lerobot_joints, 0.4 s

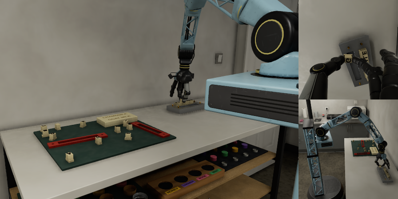R joints 26 55 -16 85 20 40 -20, 686 -459 93, 4 -2 -100, 86 -51 4, 18, tips 0 -21 176, 30 100 174, 0 20 178, -30 101 174. Torso joints 666. Base. Camera -106 765 395, 64 -74 -21, -75 -66 2
{"j1.pos": 26.1, "j2.pos": 54.7, "j3.pos": -15.8, "j4.pos": 85.1, "j5.pos": 20.3, "j6.pos": 40.5, "j7.pos": -20.0, "grip.pos": 12, "thumb_x.pos": 0.0, "thumb_y.pos": -21.3, "thumb_z.pos": 175.8, "index_x.pos": 30.3, "index_y.pos": 99.7, "index_z.pos": 173.8, "middle_x.pos": 0.0, "middle_y.pos": 19.7, "middle_z.pos": 178.1, "ring_x.pos": -30.3, "ring_y.pos": 100.7, "ring_z.pos": 173.8, "t1.pos": 666.2, "forward.pos": 0.0, "left.pos": 0.0, "turn_left.pos": 0.0}

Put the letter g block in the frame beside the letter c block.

{"j1.pos": 37.5, "j2.pos": 60.7, "j3.pos": -11.2, "j4.pos": 70.6, "j5.pos": 14.9, "j6.pos": 47.8, "j7.pos": -37.9, "grip.pos": 2, "thumb_x.pos": 0.0, "thumb_y.pos": -16.5, "thumb_z.pos": 174.1, "index_x.pos": 30.3, "index_y.pos": 99.4, "index_z.pos": 173.9, "middle_x.pos": 0.0, "middle_y.pos": 11.8, "middle_z.pos": 175.7, "ring_x.pos": -30.3, "ring_y.pos": 100.6, "ring_z.pos": 173.9, "t1.pos": 666.3, "forward.pos": 0.0, "left.pos": 0.0, "turn_left.pos": 0.0}
